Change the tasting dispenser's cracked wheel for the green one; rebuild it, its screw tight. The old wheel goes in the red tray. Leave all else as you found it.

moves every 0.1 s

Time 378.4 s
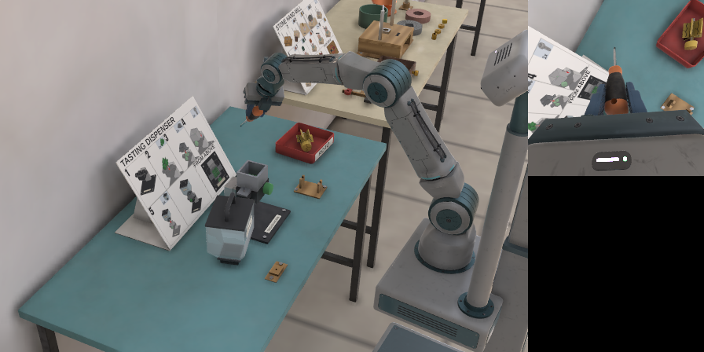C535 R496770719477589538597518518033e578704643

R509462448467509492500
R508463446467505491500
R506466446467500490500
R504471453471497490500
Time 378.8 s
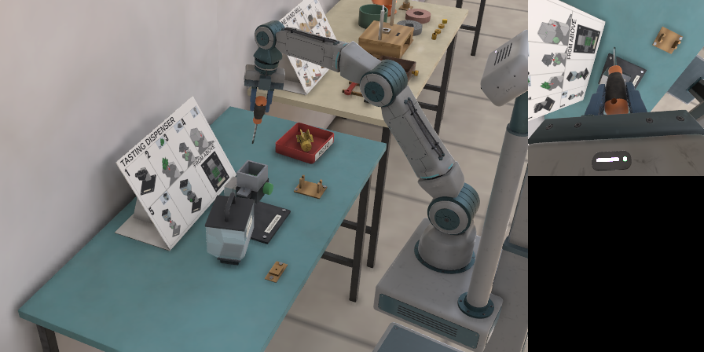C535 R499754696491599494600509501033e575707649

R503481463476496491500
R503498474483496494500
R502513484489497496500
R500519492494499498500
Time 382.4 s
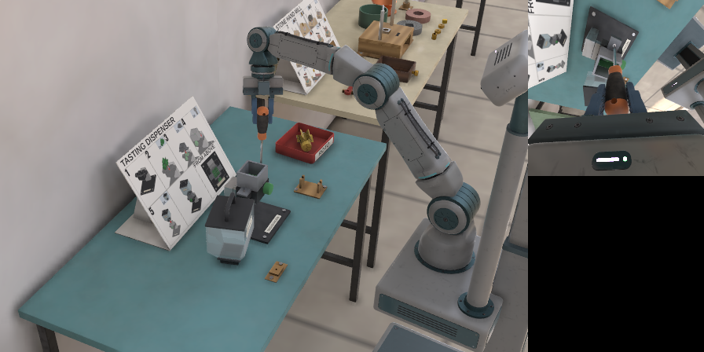C535 R501757683501595469600500505033e573711652

R500500501
hold
hold
hold
R501501500
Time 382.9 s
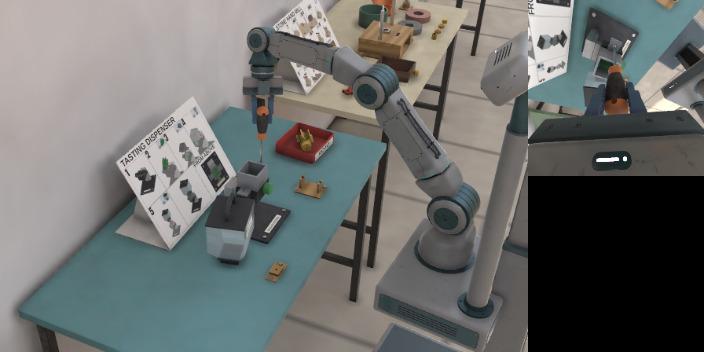C535 R501758683501595469600500505033e572711652

R501502500
R500503499
R500504499
R500505499
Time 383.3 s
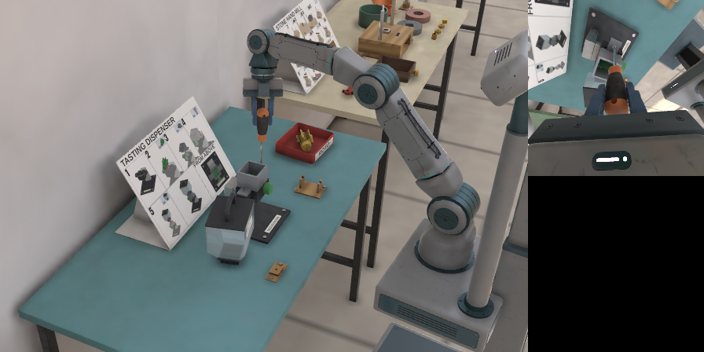C535 R501759683501595469600500505033e573711652

hold
hold
hold
R500503501503500500507
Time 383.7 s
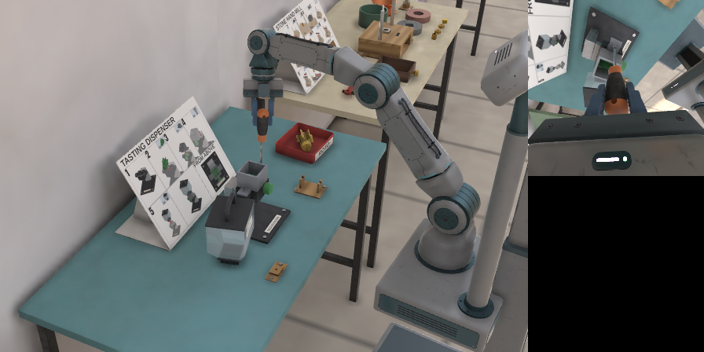C535 R501759683501595469600501505033e573711652

R500503501506500500500
R499504502511500500500
R499504503514501500500
R499504503516501500500
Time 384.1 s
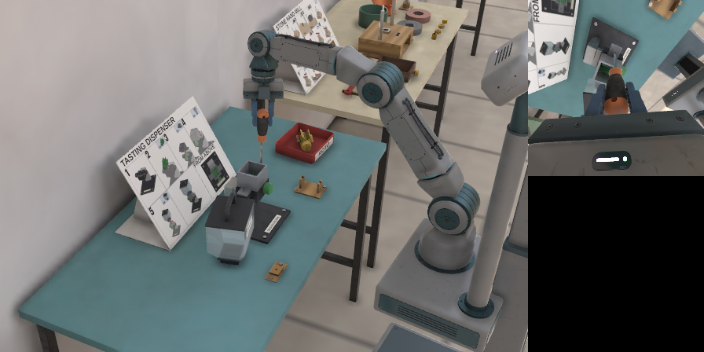C535 R501759683500598480600501505033e575707647

R499504503516500500500e505489478
R499504502513500500500
R499504502509500500500
R500504503505500500500
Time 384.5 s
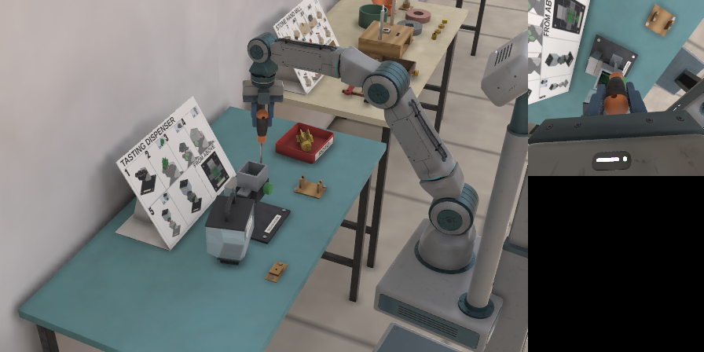C535 R501759683500600498600500505033e577704640

hold
R499504502502501500500
hold
hold
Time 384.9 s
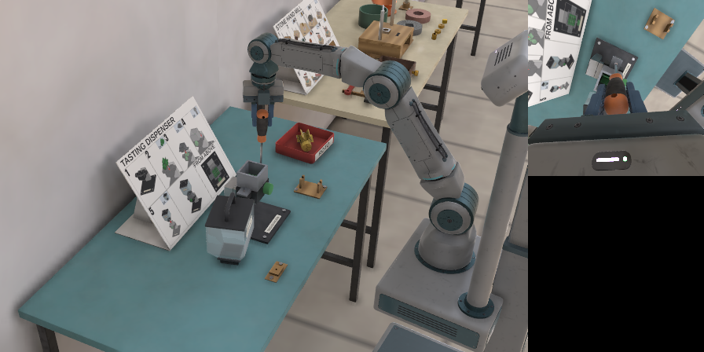C535 R501759684500600499600500505033e577703640

R500504502498525500490
R500504503496549499500
R500504501497559499500
R500504499499560499500
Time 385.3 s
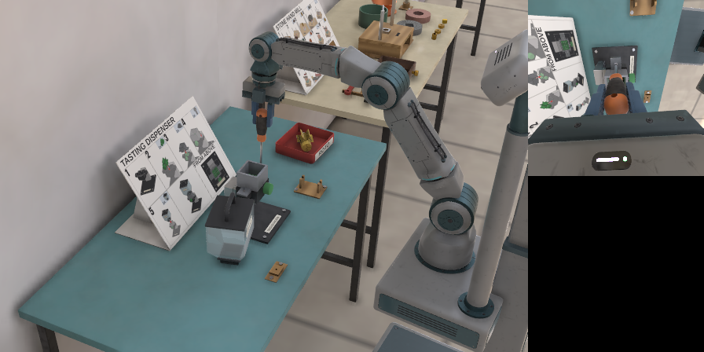C535 R501759685499600497586500449032e576704639

R500504499499560499500
R500504499499560500500e497499487
R499503499499560500500e496499485
R499504498499560500500
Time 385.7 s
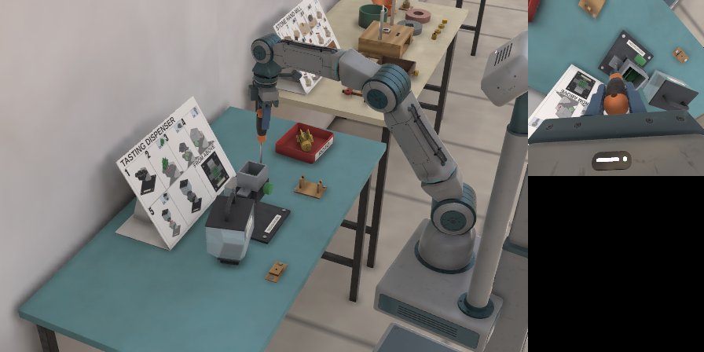C535 R502759684497600499515500401032e575703634

R498504499499560500500
R498504499499560500500
R497504500499560500500
R497504500499560500500
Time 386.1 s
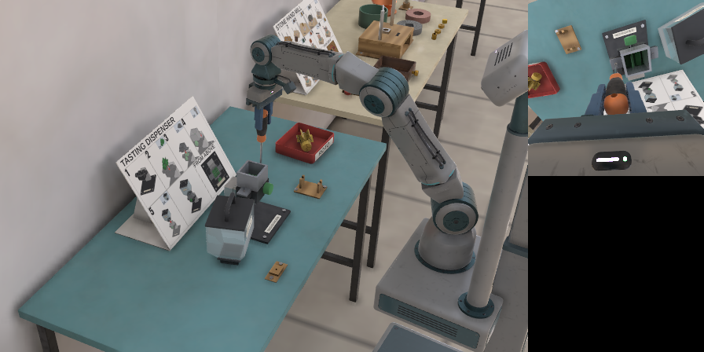C535 R502759683498600502432500427032e573704630

R497505500500560500500e489506488
R497505500500560499500e487508487
R497505501500560499500e487509489
R497505502500560499500e487509491
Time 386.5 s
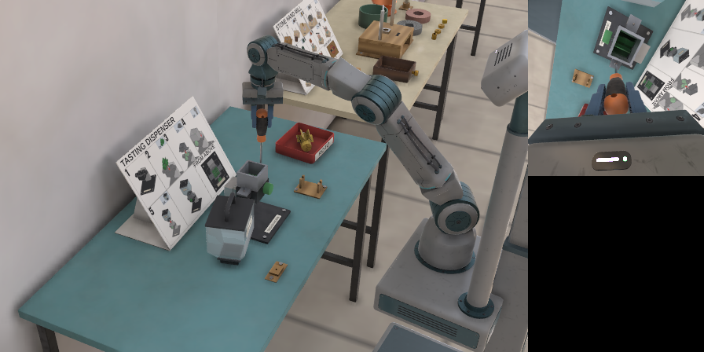C535 R501759682500600503400500507032e568707625

R498505502500560499500e487510492
R498506502500560499500e487511493
R498506503500560499500e487511493
R498506503500560499500e486512494
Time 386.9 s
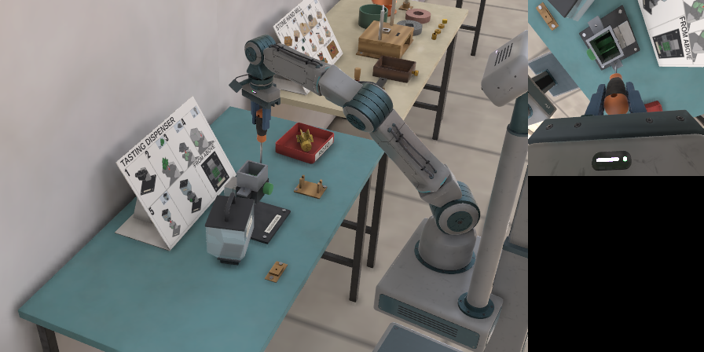C535 R500759683502600501443500582032e563711623

R499506503500560498500
R499506502500556498500
R499506502501535499500
R499506501501513499500
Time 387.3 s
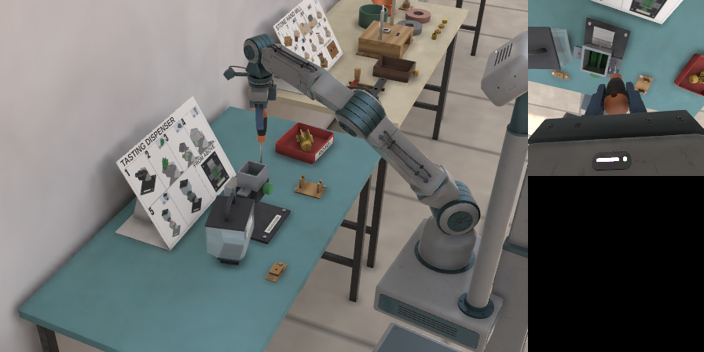C535 R500759683503600499514501599032e559714622

hold
hold
R500501500
R500496499501496500500
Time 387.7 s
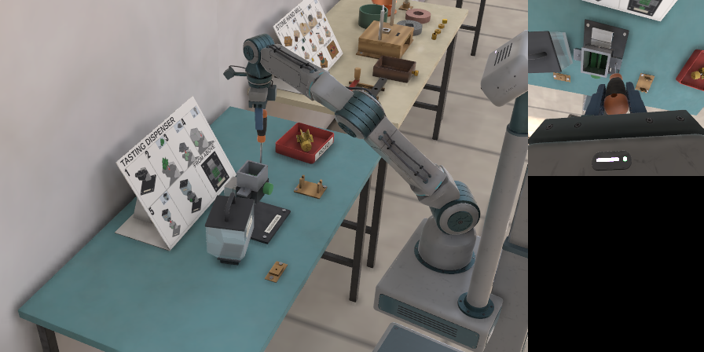C535 R500758683503600500515500599032e559715622

R500495498501475500500
R501496498501453501500
R501499499501443501500
R501499499501441500500
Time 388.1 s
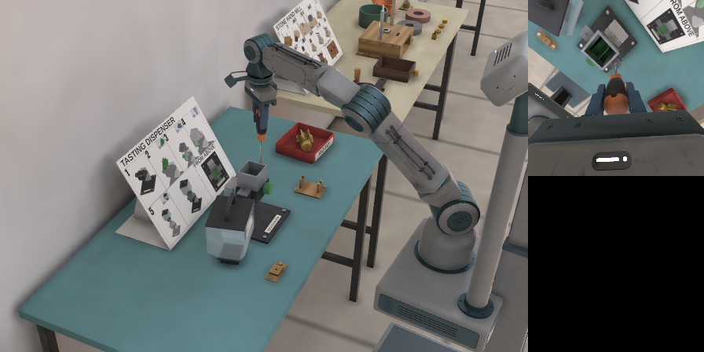C535 R500757683503600502449499586032e563711623

R501499499501441500500e509492503
R501500499500441501500
R502500499501441501500
R502499501501441501500
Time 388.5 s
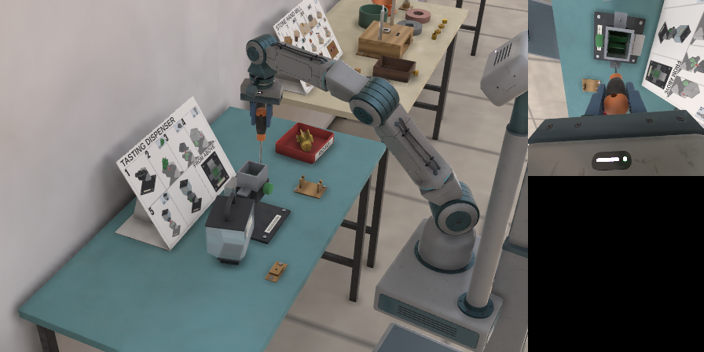C535 R501758682500600503401500514032e568707625

R502499500501441500500
R502500501501440500500
R502499501501440501500
R502499501501441501500
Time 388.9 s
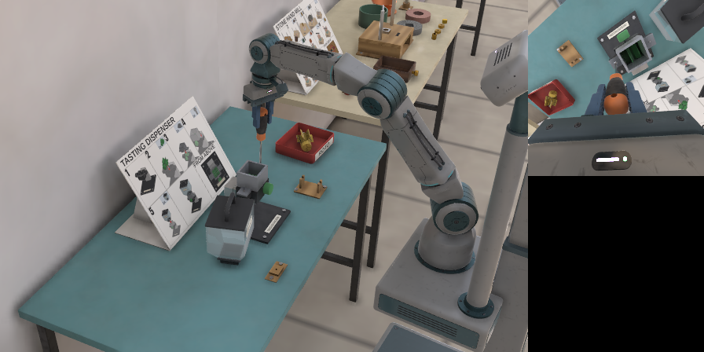C535 R501758683498600502427500432032e573704629

R501499501501441501500e506497507
R500500502501441501500
R500500502501441501500
R501500502502440501500
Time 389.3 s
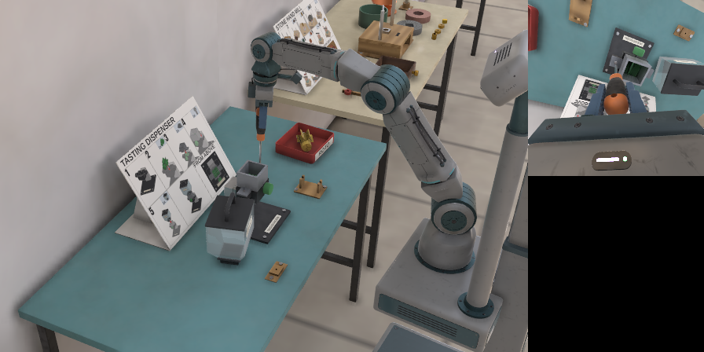C535 R502758684497600500507500400032e575703633

R500499502502440501500
R499500501501441500500
R499500502501441500500
R499500502501441501500
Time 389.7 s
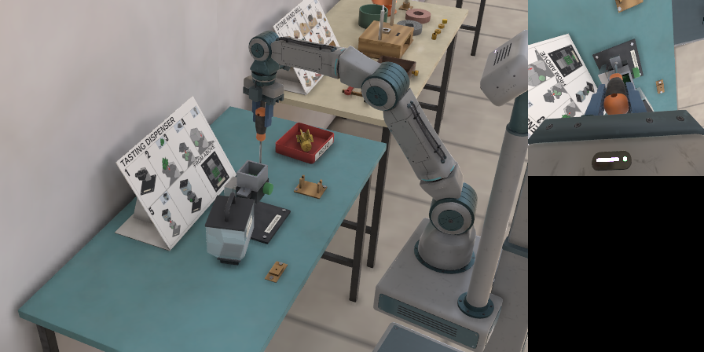C535 R501758684499600498582500443032e576703638

R500500501501441501500
R499501500501444501500e499503506
R499504500501465501500
R500507499500492500500
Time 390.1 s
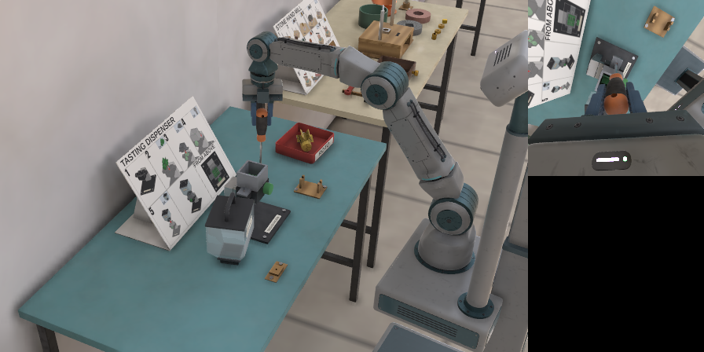C535 R501759684500600497600500504032e576704641

R501505500499523500500
R501504500499547500500
R500503499499558499500
R500503499499560499500
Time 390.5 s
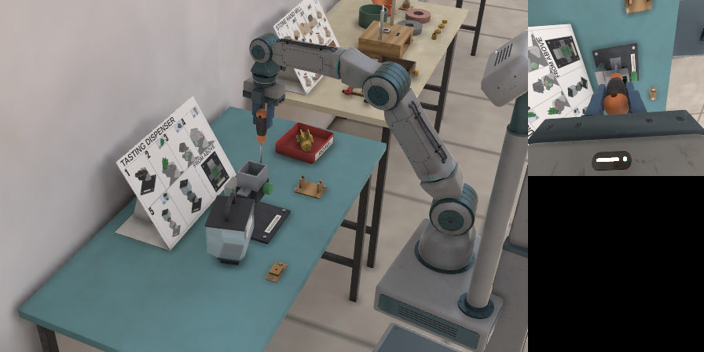C535 R501759684498600498580500440032e576704639

R500503499498560499500
R500503499499561500500e497498487
R499503498499561500500
R499503498499561499500
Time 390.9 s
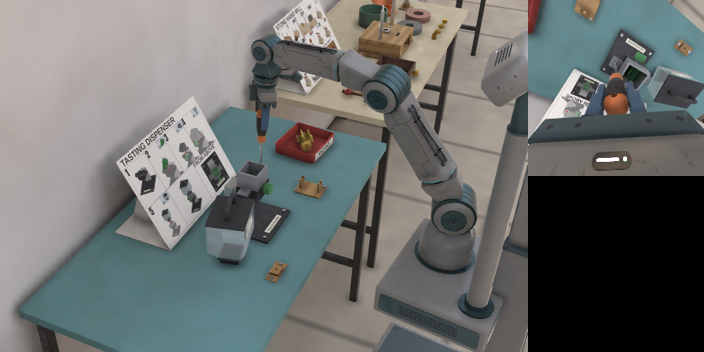C535 R502759683497600500503500400032e576703634

R498503499499560500500
R499503499499560500500
R498503499499561500500e492503487
R498503499499561500500
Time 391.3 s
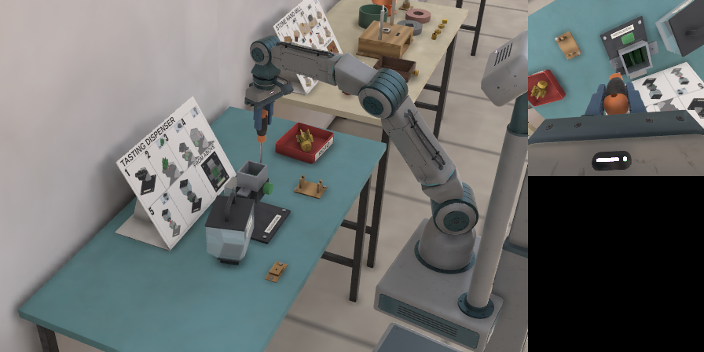C535 R502759683498600502424500435032e573704629

R497503499499560500500
R497503499499560500500
R497503500499561500500
R497503500499561499500e486510490
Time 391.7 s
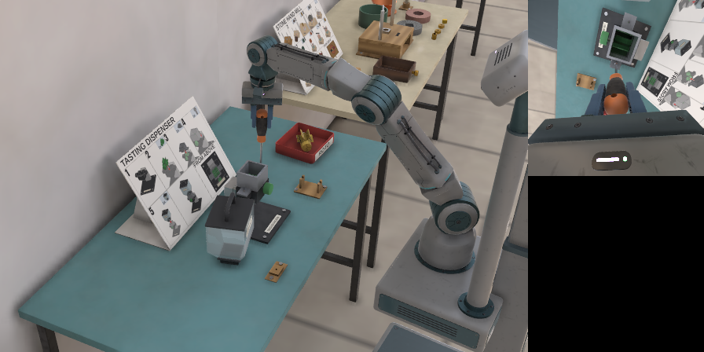C535 R501759682501600503402500519032e569706626

R498503501499560500500
R498503501499560499500
R498503501499561499500
R498503501499561499500e486512493
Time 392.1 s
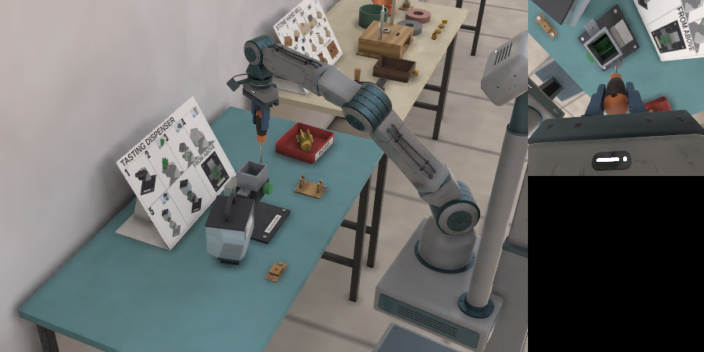C535 R500759683503600501453500588032e563711623

R499503501500560499500
R499503501500556499500
R500503501500536500500
hold
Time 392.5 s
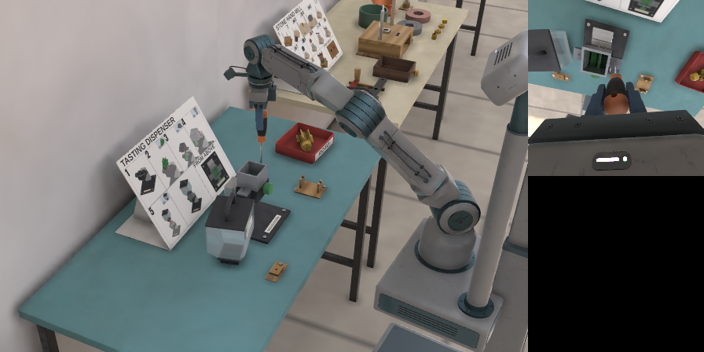C535 R500759683503600500515500599032e559714621

R499503500500503500500
hold
hold
R500499500500500500500
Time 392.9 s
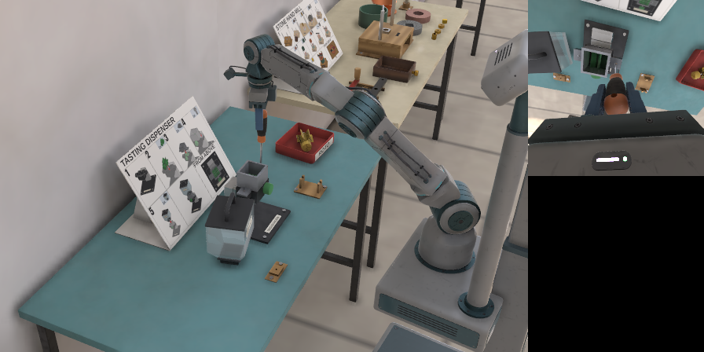C535 R500759683503600500516500599032e559714622

R500496500500496500500
R500495499500475500500
R500496499501453500500
R500499499501443501500
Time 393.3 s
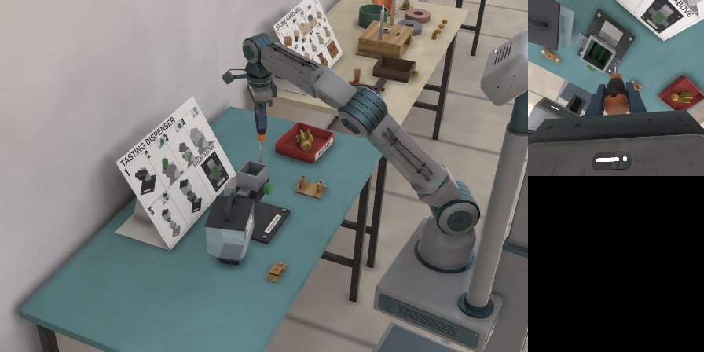C535 R500757683503600501469500595032e561713623

R501500498501441501500e511491501
R502499499501441501500
R501499499501441500500
R502499500501441500500
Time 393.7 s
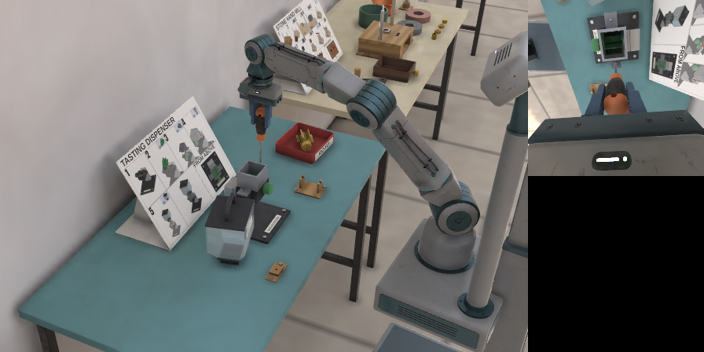C535 R500758683501600503407500536032e566708624

R502499500501441501500
R502499500501441501500
R502500501501440501500
R502500501501440500500e509495507
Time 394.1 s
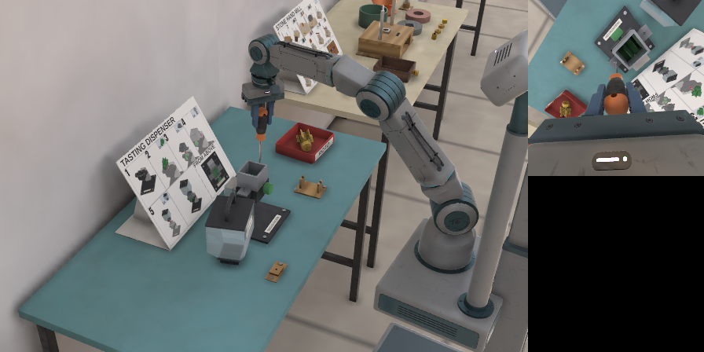C535 R501758683498600503414500449032e572704628

R502500501501441500500
R501499501501441501500
R501499502501441501500
R501499502501441501500
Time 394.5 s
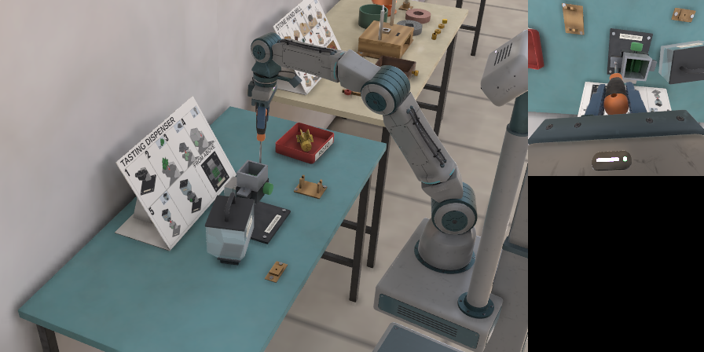C535 R502758683497600500485500401032e575703632

R500500502501440501500
R500500502501440501500
R500500502502441501500e500501508
R499500501502441501500
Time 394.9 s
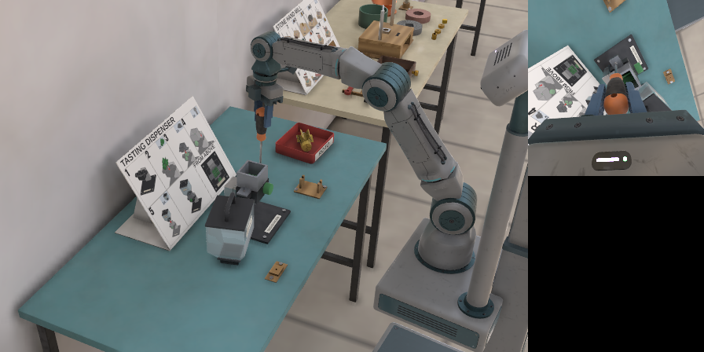C535 R501758684497600498568500426032e576703636

R498500501501441501500
R499499501501441501500
R499500501501444501500
R499504500501465500500
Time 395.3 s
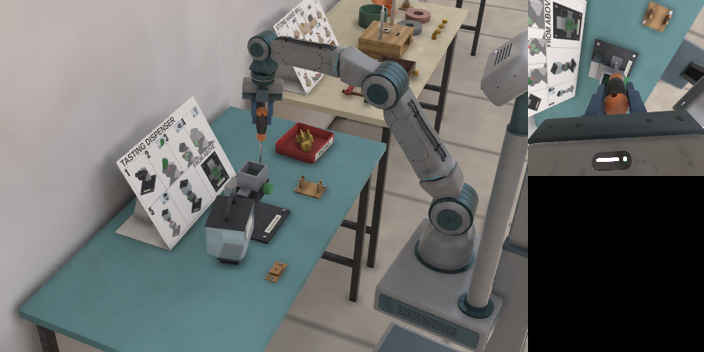C535 R501758685500600497600500500032e576704641

R500508500500492500500
R501506499499523500500
R501503499499547500500
R500503499499558499500
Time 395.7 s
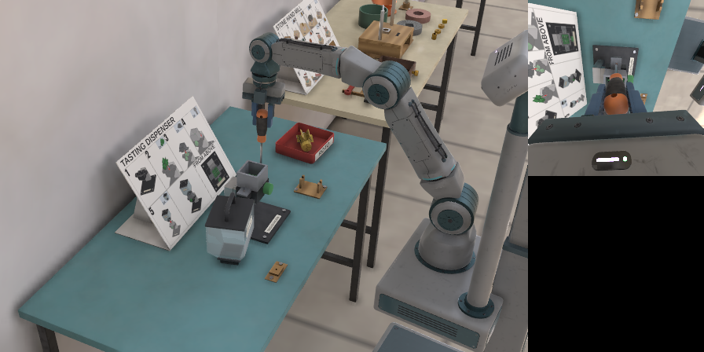C535 R501759684499600497591500459032e577704640

R500503499498560499500e497499487
R500503499498560499500
R499503498499561499500
R499502497499561500500
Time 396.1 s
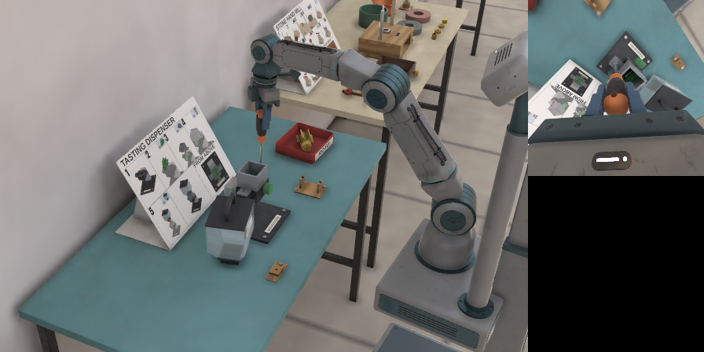C535 R502759684497600499525500403032e576703635

R499503498499560500500
R499503498499560500500
R498503499499561500500
R498503499499561500500e491504487
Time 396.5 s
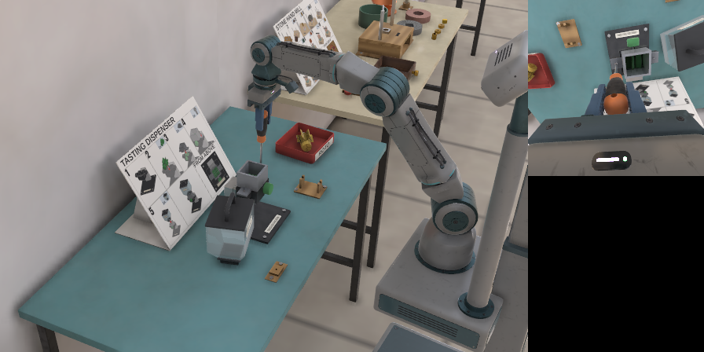C535 R502759683498600502441500420032e574703630

R497503499499561500500
R497503499499560500500
R497503500499560500500
R497503500499561500500
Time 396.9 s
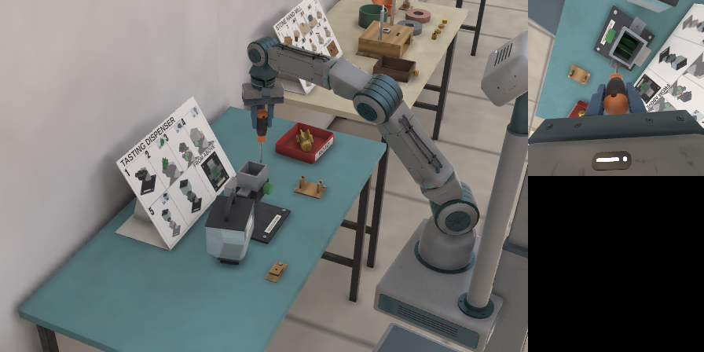C535 R501759683500600503400500496032e570706626

R497503500500561500500e486509489
R498503500500560500500
R498503501500560499500
R498503502499561499500
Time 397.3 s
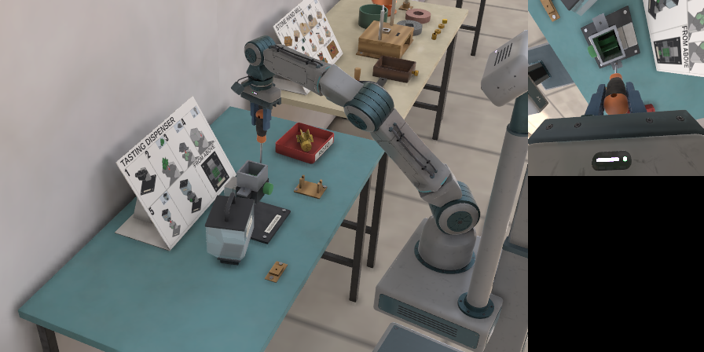C535 R500759683503600502434500575032e564710623

R498503502499561499500
R499503501500560499500e487512493
R499503501500556499500
R499503500500536499500
